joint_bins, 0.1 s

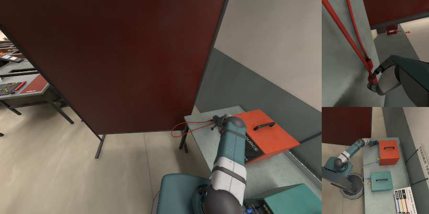R joints 19 82 63 -15 -51, 750 -257 850, 20 -56 -80, 94 33 0, 9, tips 16 30 124, 17 63 125, 6 44 64. Torso joints 797. Base. Camera 19 188 1749, 67 13 -73, 19 -98 0

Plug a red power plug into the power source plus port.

127 116 143 125 128 0 128 128 128 128 128 128 128 128 128 128 128 128 128
